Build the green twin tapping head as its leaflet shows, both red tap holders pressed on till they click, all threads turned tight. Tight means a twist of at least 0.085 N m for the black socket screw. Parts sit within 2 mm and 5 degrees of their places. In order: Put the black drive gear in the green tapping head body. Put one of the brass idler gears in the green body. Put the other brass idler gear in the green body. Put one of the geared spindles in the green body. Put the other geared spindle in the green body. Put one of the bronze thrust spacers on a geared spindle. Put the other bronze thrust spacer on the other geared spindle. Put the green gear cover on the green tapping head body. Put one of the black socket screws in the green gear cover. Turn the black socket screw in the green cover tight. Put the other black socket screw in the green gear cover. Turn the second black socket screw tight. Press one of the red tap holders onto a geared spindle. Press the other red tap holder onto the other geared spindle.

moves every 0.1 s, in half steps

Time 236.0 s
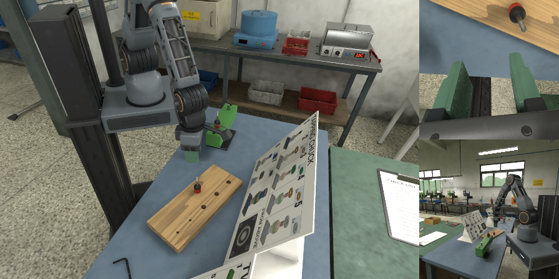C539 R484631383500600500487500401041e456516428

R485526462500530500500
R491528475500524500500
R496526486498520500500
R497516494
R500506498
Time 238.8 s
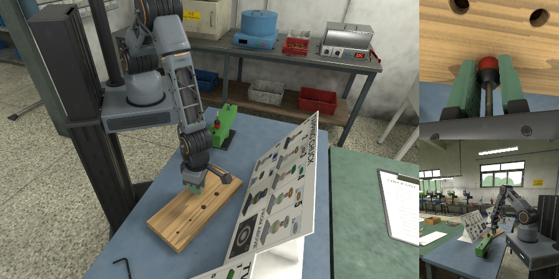C539 R488657373500600500467500406022e466534410

hold
R500494500
R500484500
R500470500
R500462500
R500468500
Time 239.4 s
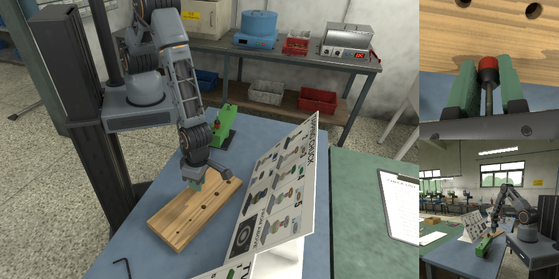C539 R488651373500600500467500406022e465530413

R500484500
hold
hold
R503476510500498500500
R507454519500494500500
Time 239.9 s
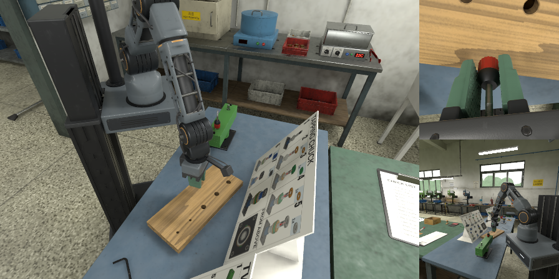C539 R488648374500600500467500406022e464528415

R511440541500486500500
R518436560500476500500
R525430579502466500500
R528426593502456500500
R529422601502450500500
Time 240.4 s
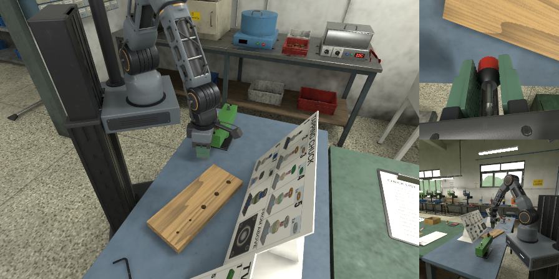C539 R494630391500600500492500400022e459514433

R530420603500448500500
R529418601502446500500
R532420603502444500500
R532428607502444502500
R535442612502442502500
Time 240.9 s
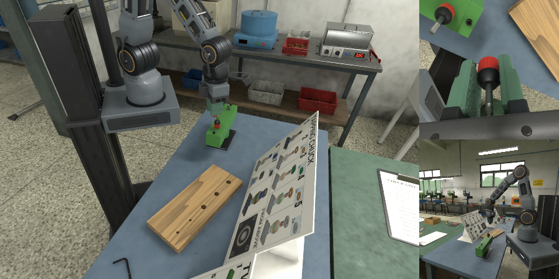C539 R502609418500600499541500409022e447505454

R536472620502442500500
R539502624502444500500
R538526620502446500500
R535540614502450500500
R531548601502456500500
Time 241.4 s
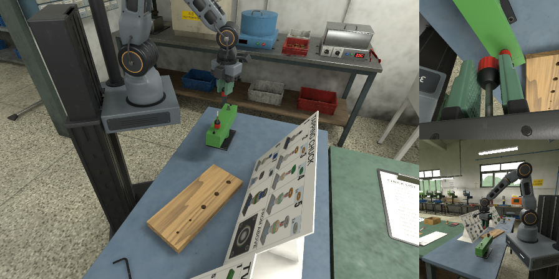C539 R512610449499600499580500440022e449505461

R525552585502464500500
R521556564502470500500
R514556545502476500500
R509552525502482498500
R506544513500488498500
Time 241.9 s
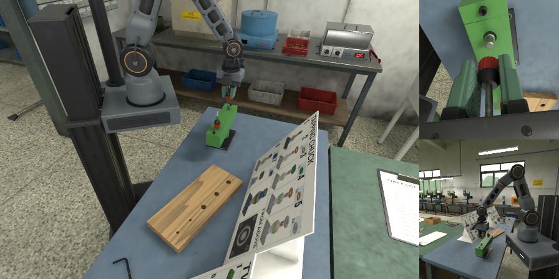C539 R517624465500600500593500463022e463509464

R501524504500494500500
R500508502
R500500500
hold
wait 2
R500502500
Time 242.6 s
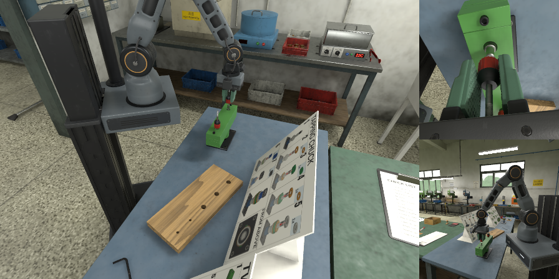C539 R517627465500600500594500465022e466510464

R502506500500498500500
R502510500
R502510500
R500510500
R500510500
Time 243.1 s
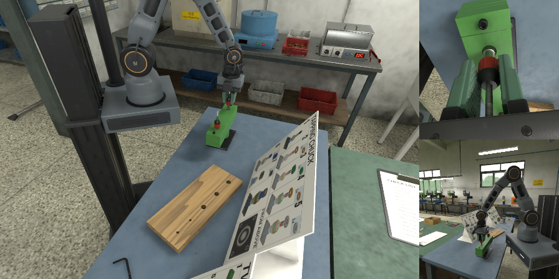C539 R518630465500600500594500466022e468511464

R500510500
R500510500
R500510500
R500510500
R500512500
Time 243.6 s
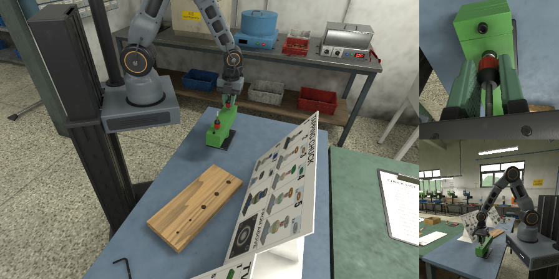C539 R518632465500600500594500466022e470512464

R500512500
R500512500
R500514500
R500516500
R500516500
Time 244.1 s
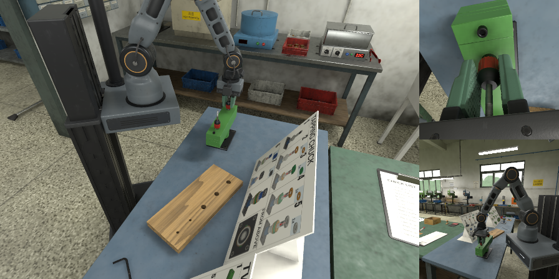C539 R518634465500600500594500466022e472513464

hold
hold
R500500500
R500492500
hold
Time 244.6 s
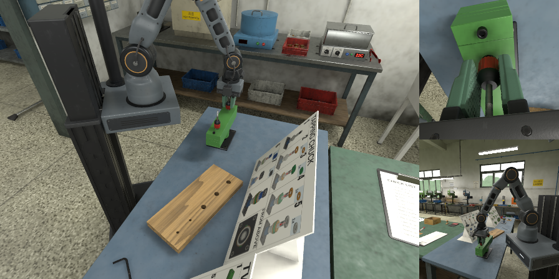C539 R518634465499600500594501466022e471513464

hold
R500498500
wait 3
R500500500
hold
hold
R500498500
R500498500500500500511
hold
hold
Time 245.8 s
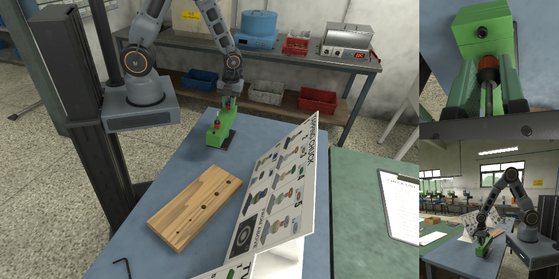C539 R518634465499600500594500466027e471513464

hold
hold
hold
R500480500
R500454500
R500422498
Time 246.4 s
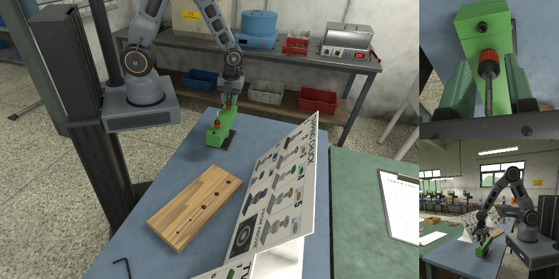C539 R518629465500600500594500466033e467511464

R496402499500500500540
R480406499500500500540
R464422499500500500540
R460438499500500500540
R464450499500500502540
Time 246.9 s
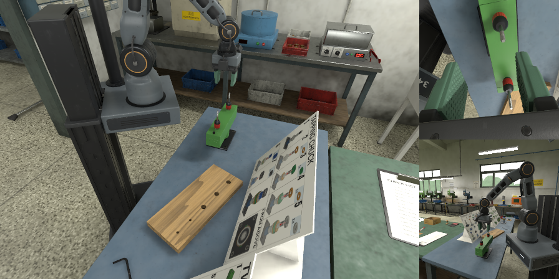C539 R512607465501600500594499466057e445504463

R474464499500500502537
R484476498
R492488499
hold
hold
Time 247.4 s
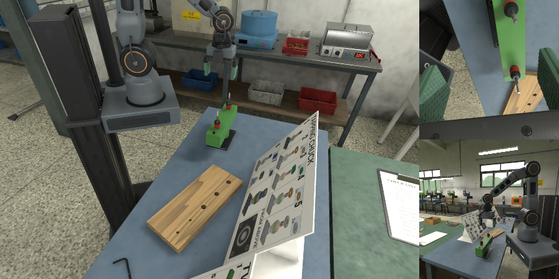C539 R508601465500600500594500466094e438504463

hold
hold
hold
hold
hold
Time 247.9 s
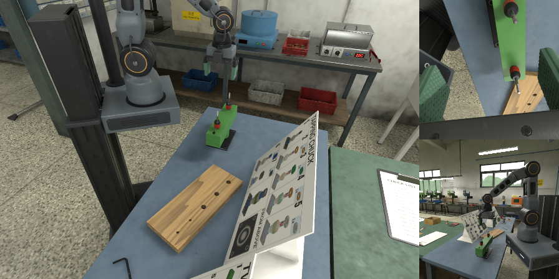C539 R508601465500600500594500466094e438504463

hold
hold
hold
hold
hold
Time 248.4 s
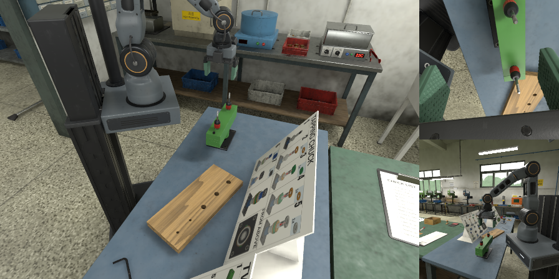C539 R508601465500600500594500466094e438504463

done
